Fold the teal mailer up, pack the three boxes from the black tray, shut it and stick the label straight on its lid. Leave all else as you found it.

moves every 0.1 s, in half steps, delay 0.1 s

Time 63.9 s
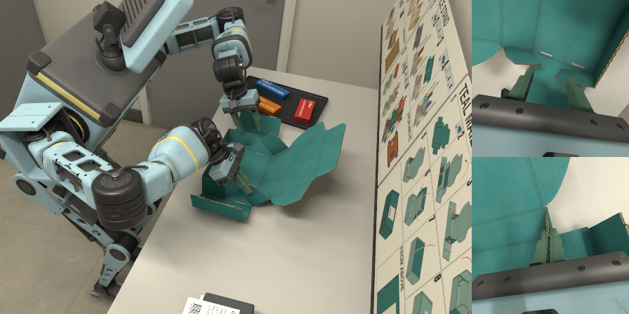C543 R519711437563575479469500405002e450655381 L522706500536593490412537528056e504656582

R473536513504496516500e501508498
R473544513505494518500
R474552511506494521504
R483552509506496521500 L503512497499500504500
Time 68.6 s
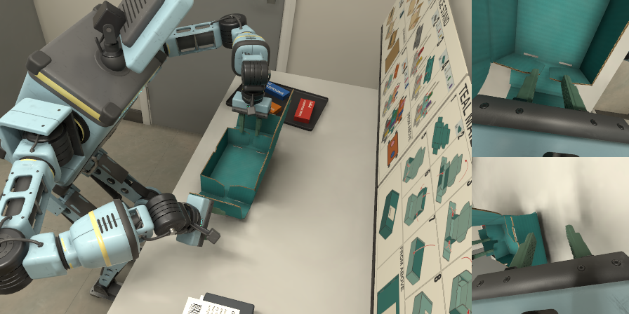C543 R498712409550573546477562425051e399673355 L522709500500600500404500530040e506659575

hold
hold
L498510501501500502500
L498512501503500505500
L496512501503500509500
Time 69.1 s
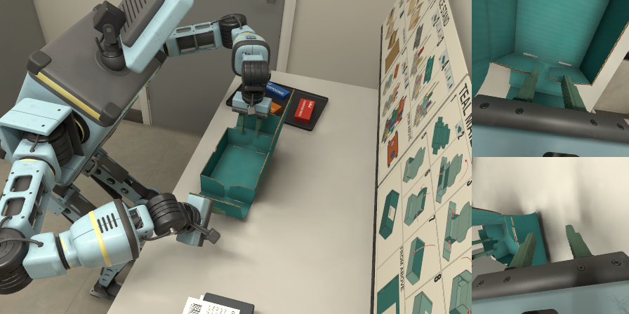C543 R498712409550573546477562425051e399673355 L521709500499600500404499530040e506659575

L495514503504500514496
L495514503504500516500
L495514503504500514494
L495512503503500509500
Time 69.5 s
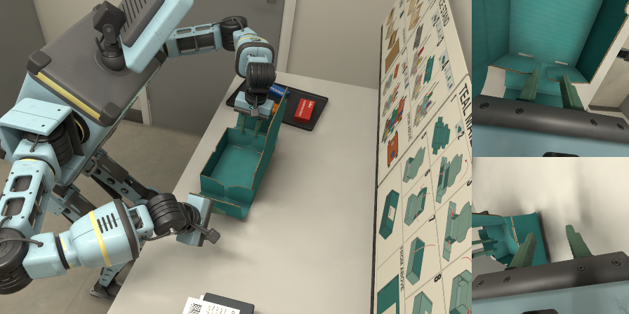C543 R498712409550573546477562425051e399673355 L521710500489599503405489530031e507660573

L498510501
hold
hold
R499508533507502498500e502496499
R497514566514504496506
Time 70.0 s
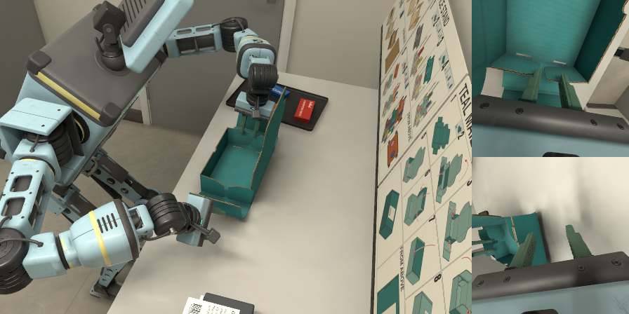C543 R498712410551573546477563426051e400672355 L520710500488599504405487529031e507661572

R506510577516502494500
R517506576518500495509
R522492573514500496500
R523478571
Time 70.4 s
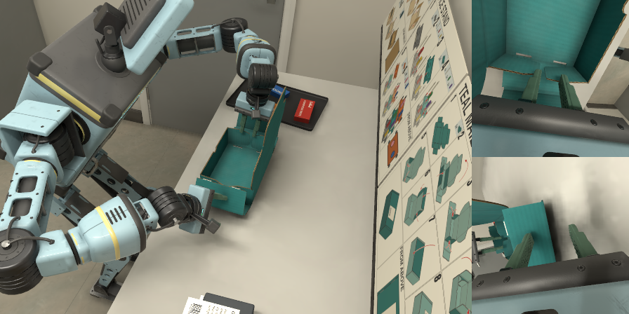C543 R500714426554565554478573435061e407674356 L520710500488599504405487529031e507661572

R522472567498500501500
R521476564488500505500
R518490553479500506500e574470526
R513504539471502506496e569464529
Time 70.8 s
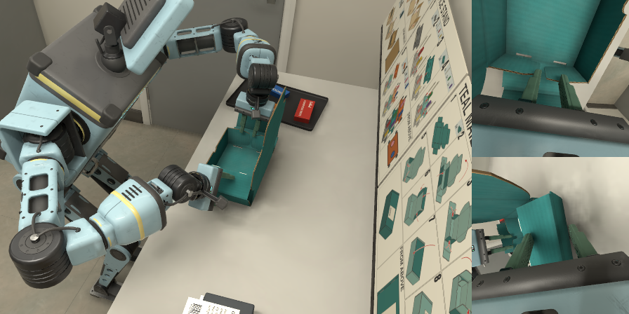C543 R505709440553568550477569431061e422669360 L520710500488599504405487529031e507661572

R510512528467504507500
R507518519467504505493
R505520512468504503500
R503524505466504502497
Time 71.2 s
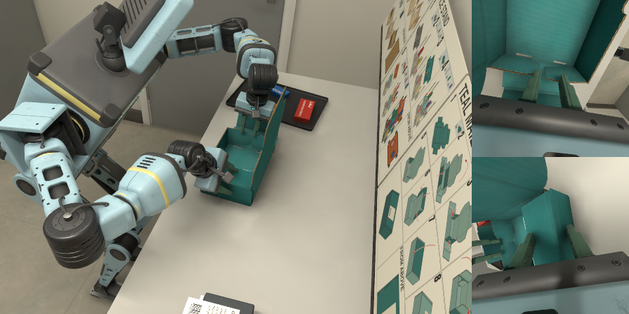C543 R507711446551580531473549418054e435663367 L520710500488599504405487529031e507661572

R501522502466504502500
R501520502468504503500
R500510500481504501500
R501504498494502500500
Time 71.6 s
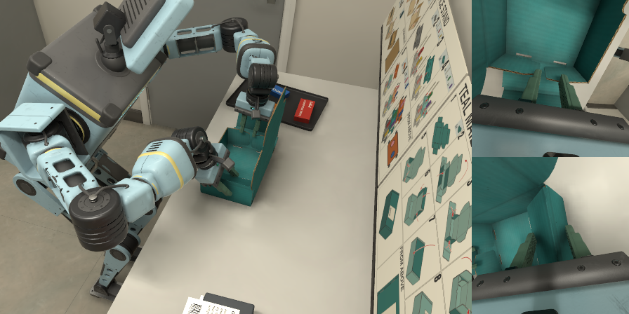C543 R507715447551586510470528409051e443660374 L520710500488599504405487529031e507661572

hold
hold
R500508500489500501500
R501512498477502500495
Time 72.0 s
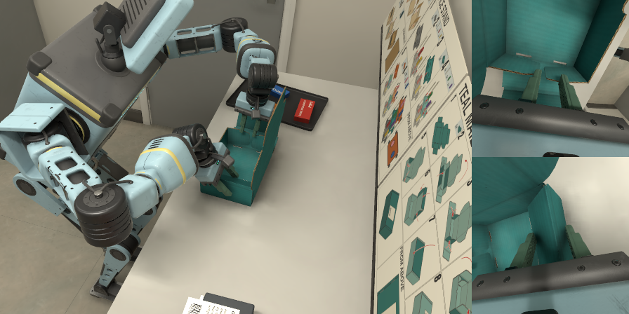C543 R507715446551586508469527409051e444659374 L520710500488599504405487529031e507661572

R501512496473502498500e530480532
R498512493473502498489e526478531
R497512491475502499500
R497512491475500501490
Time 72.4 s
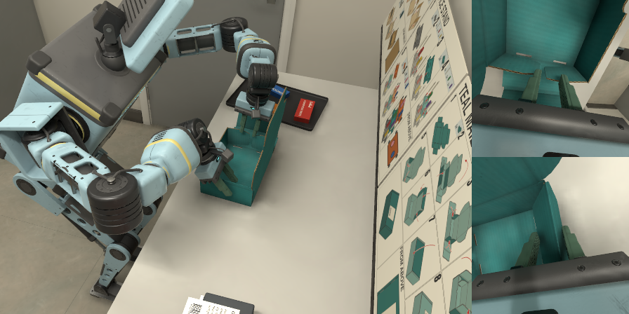C543 R506718445552585490468509406036e450656381 L520710500488599504405487529031e507661572

R497508489471500500488
R498506487470500497500
R498504491480500498500
hold
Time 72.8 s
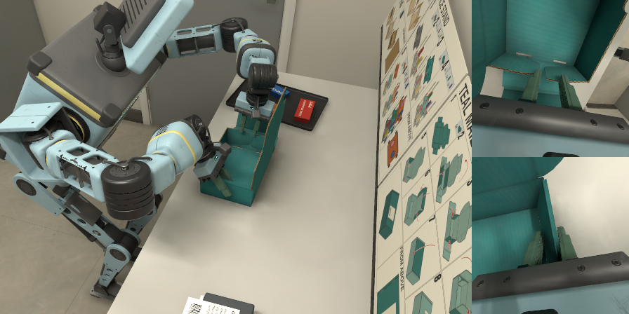C543 R506719443553581474469490405025e455653387 L520710500488599504405487529031e507661572

hold
R499502496498502501490
R499502496498502501490
R501504498498502501490
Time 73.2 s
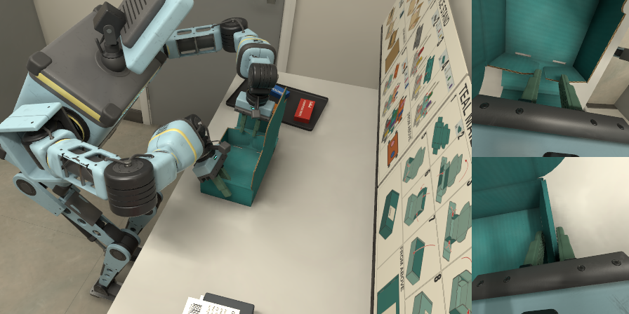C543 R505719443553580473469489406019e455653387 L520710500488599504405487529031e507661572

R502502499498502501491
R502504501496502501492
hold
R502504501
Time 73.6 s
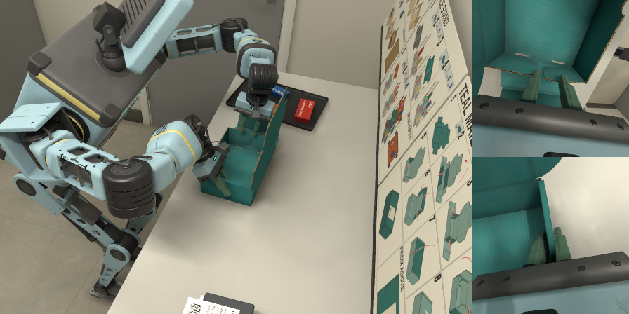C543 R505719443553580474469490406014e454653386 L520710500488599504405487529031e507661572

hold
hold
hold
hold
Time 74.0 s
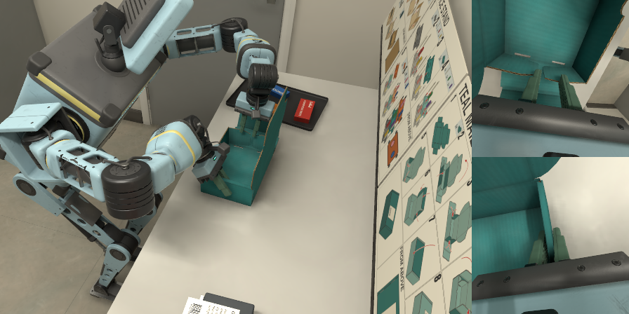C543 R505719442554581475469491405011e454654385 L520710500487599504405487529031e507661572

R503518503
R501532502493502502500
R501536498488502505500
R500542494481502507510
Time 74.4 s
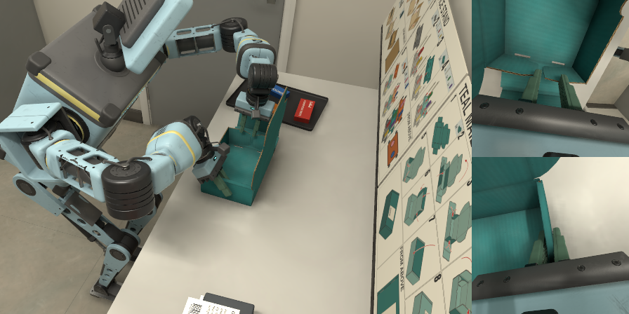C543 R505719443554580475469491405011e454654386 L520710500488599504405487529031e507661572

R498544491478502510508e528500538
R501532488477504508506e526498533
R500530485477504506500e523504528
R500530485480504504506
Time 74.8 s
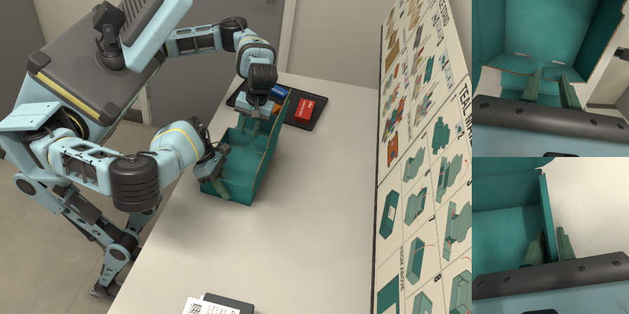C543 R505722442550580466470479407026e458653391 L520710500488599504405487529031e507661572

R501532488485504502500
hold
hold
R504532493494504498510
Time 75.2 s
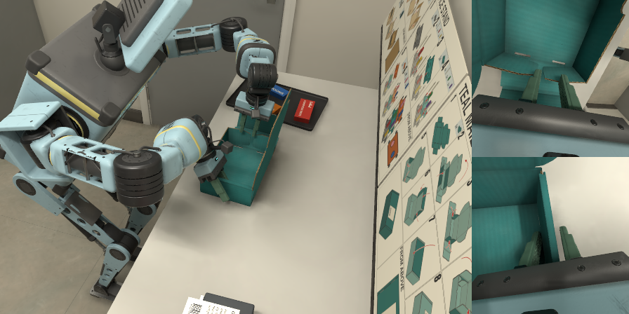C543 R504722441548579462471473408032e458652392 L520710500488599504405487529031e507661572

hold
R506530493493502494500
hold
hold
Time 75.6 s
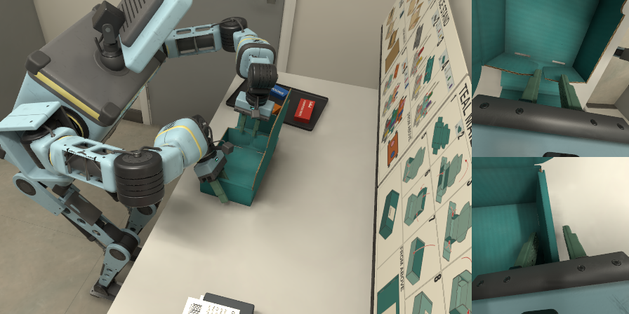C543 R504722441547580461471472408042e459653392 L520710500488599504405487529031e507661572

L504484501497470497507
L510456503493442494512
L514442508492432493500e487468536
L516446511489432495500e485466537
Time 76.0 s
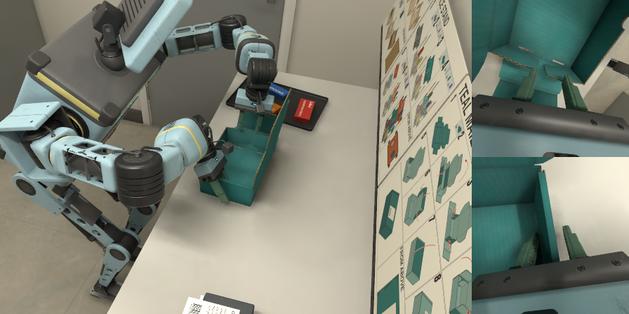C543 R504722441546580461471472408043e459652392 L521704501491600498400491502043e506657577

L517460520488432499500
L520474531487434500500
L525482541483436501500
R506526493495502494497 L526492547482436503500
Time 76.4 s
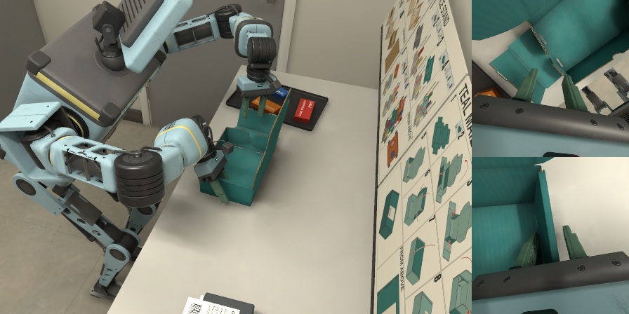C543 R504722441546580461471472408043e459653392 L524695505497599487409491459043e503654585

R507508498500502494500 L527498550482436503500e469504570
R506488500506504495494 L528498548482438503500
R506478502513504498500 L527498550480440503500
R498476506520504502496 L525502551476444503503
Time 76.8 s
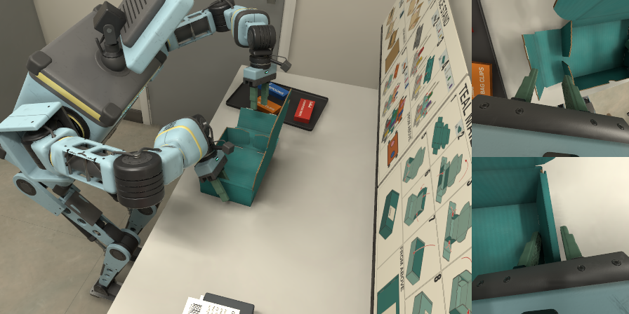C543 R505720441545582465470477407035e457652390 L530694518506596472444480420043e494657604

R493482508525502507500 L522514546472456504500
R493490510526502510494 L520526539468468503500
R493496508526502512500e479506473 L518536530466482502500
R491498508524502511500e480506475 L515546521464492502505
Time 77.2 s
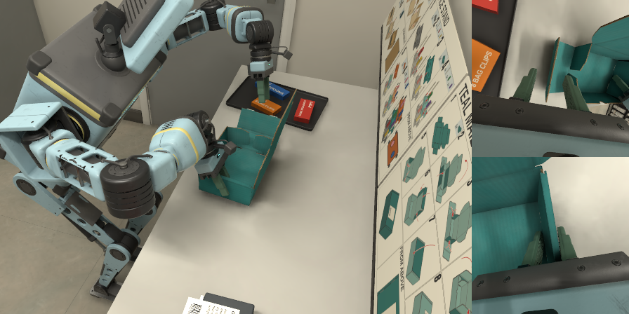C543 R503717443540590480469493405025e452653383 L535698527515588454470460413046e485665618

R494498505515502506500 L509564511463496504500
R498500501505500504490 L504574499467498507500
R499500502502500501490 L491558468472500509500
R500502500500500500492 L478530435477500508508e514514487
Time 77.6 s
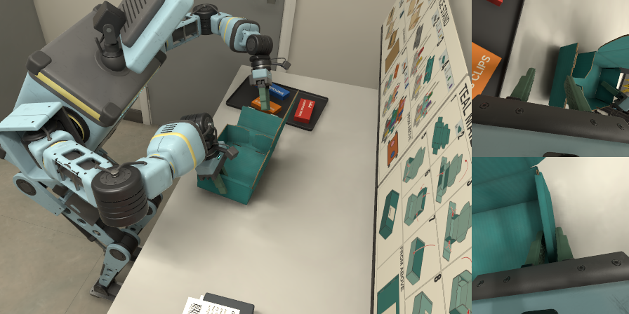C543 R502717444535593488468500405016e450654381 L536712528514574434475438426051e479674623

R500502500500500500492 L470510418481500507500e526506476
R502500501500500500495 L470496418484500506500e529502473
R501498502501500498495 L473482423
L473472427500500500500
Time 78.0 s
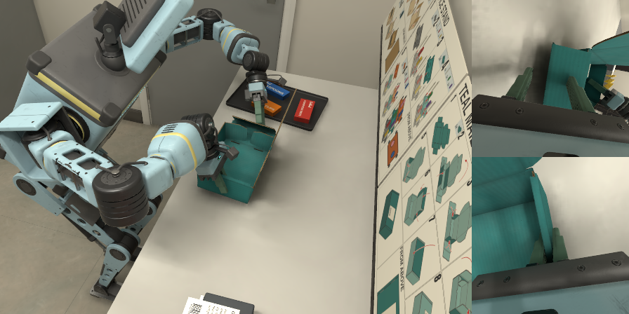C543 R502718444535593487468499405008e451654382 L530713511510565424478427435059e485674618

L476480434514500496500
L479496444526500489500
L485508460532498484500
L489516474534496483495
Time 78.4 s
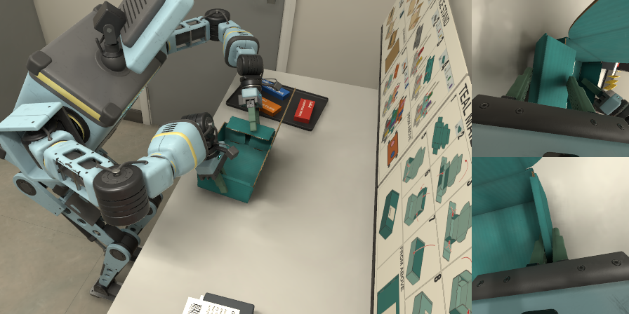C543 R502717444535593486468498405008e451654382 L526709498514573433474437427059e494668606

L494520486533494481500
L498526493533494479490
L497538495535496479492e527476445
L499546498535496481500e525480445
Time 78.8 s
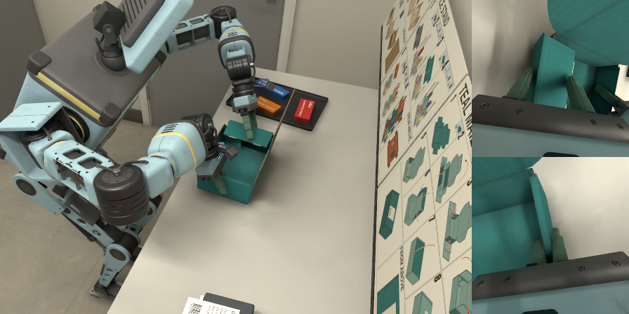C543 R502718443536592485468497405008e451654382 L525709495529582450470459414057e499661597

R502492507 L501548498528498490500e520490454
hold
L505548504516500503505
hold
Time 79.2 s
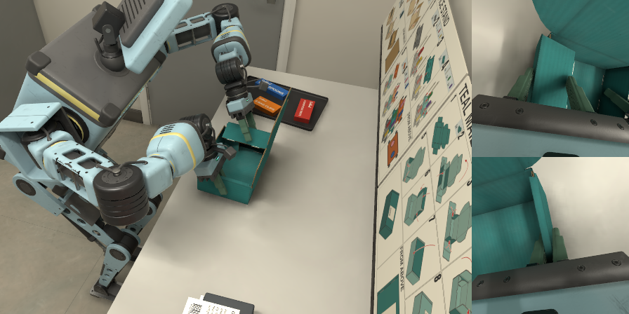C543 R502718443538591484468497405008e451655382 L524709494536583457468468411056e500659594

L507546504514498502500
L507546504
hold
hold
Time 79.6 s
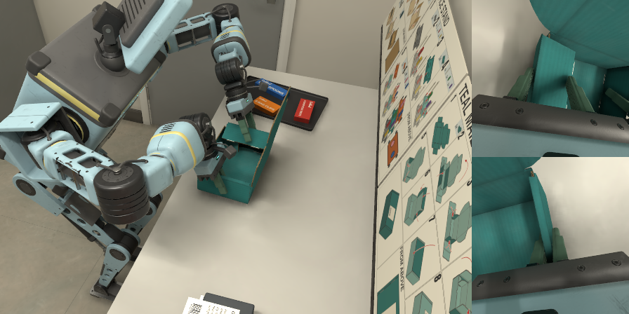C543 R502718443538591483468496405008e452654383 L524710494536583458467469411057e500659594

R503498505 L508534507502500513500
R503500505 L508522509494502521508
R503504505 L511506514493504523500
R501504504 L509488517500506521514
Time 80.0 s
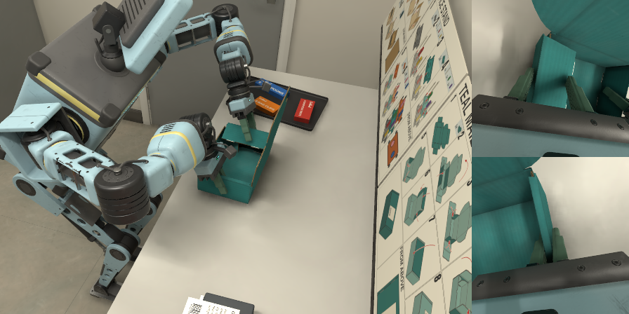C543 R502718444537592484468497405008e452655383 L524710495528584454469462413056e499661597

R500502500 L508476517513506514500
L506468516525506507522
L502466515532504505500e509456461
L496460513533504501522e506448458
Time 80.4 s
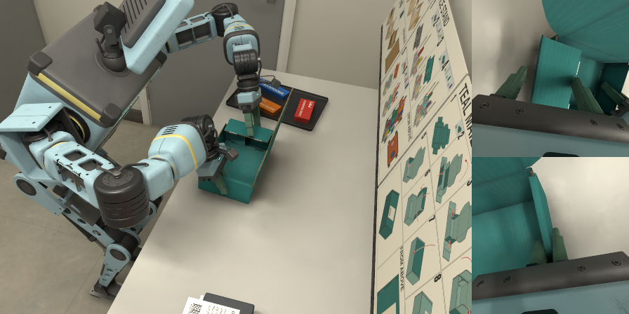C543 R502719444536593488468500405008e451655382 L526705498517591463469470410091e500655593

L482456511529502500500e503452463
L471458506523500499500e499458466
L465462498521500498500e498456464
L463472491521502500482
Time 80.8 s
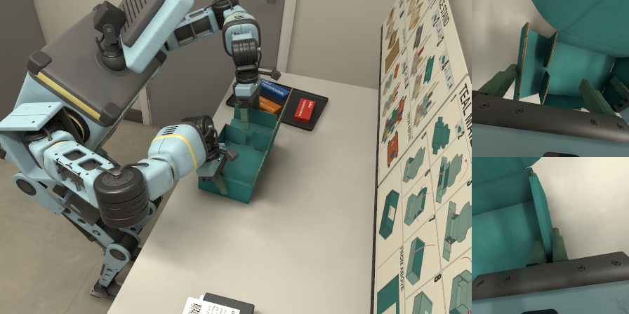C543 R503719444536593488468500405008e451655382 L521695500517597482468488406107e500645585

L463478483518500501500
R500500500502500501500 L468486482515500500500
L483494489508500500500
L495500496
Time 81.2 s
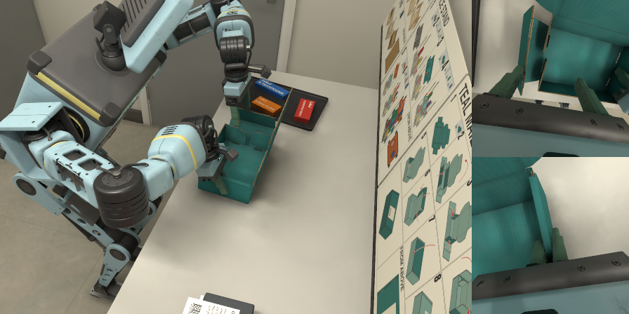C543 R502719444535593488468500405008e451655381 L514691497517598494467500405089e500640577

R499500502
L500500500500500500477
L500500500
hold
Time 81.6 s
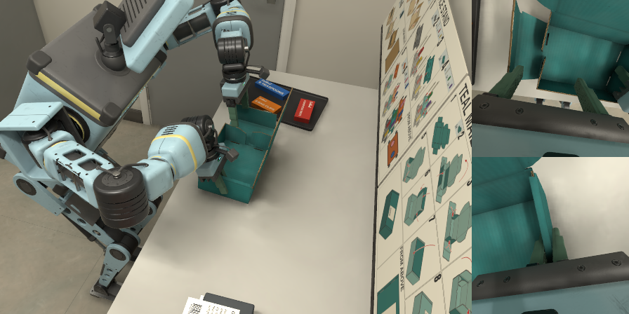C543 R502719444535593488468500405008e451655381 L514691497517598495468500405080e500640576

R500500500
hold
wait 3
R498498499
hold
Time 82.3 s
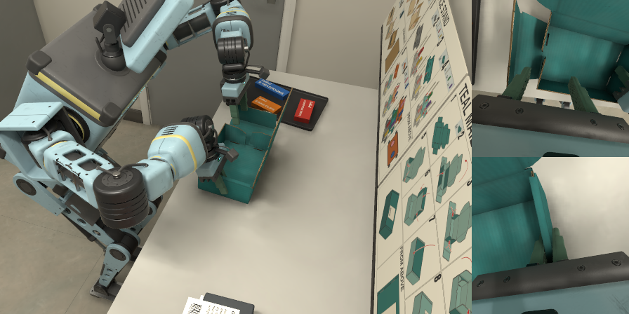C543 R502719444535593488468500405008e451655381 L514691497517598495468500405066e500640576

hold
hold
R500504500501500498500 L521492529492500500489
R502508501499500496500 L541486560484500499484
R501510502499500496500 L547490574479500500500e476528595
